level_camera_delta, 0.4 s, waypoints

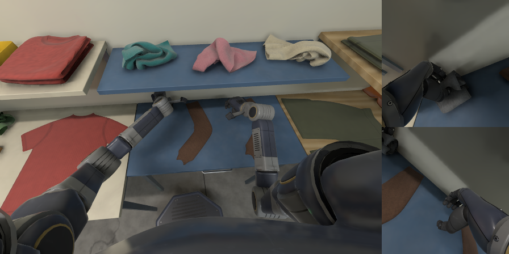R 203 591 460, -5 98 20, -24 -20 95, 45, tips 15 17 125, 21 77 126, 4 77 125, -13 77 121, -28 79 109. L -156 621 550, -10 95 30, 29 31 -90, 15, tips 16 -35 123, 21 -65 126, 4 -64 125, -12 -61 122, -27 -63 109. Base. Head -10 58. Camera 1464, 0 85 53, 100 0 0

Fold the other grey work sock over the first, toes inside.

Rt500500500i500500500m500500500r500500500l500500500 L500480497504500502502t499502501i500501499m500501499r500500500l500500500 B500500500
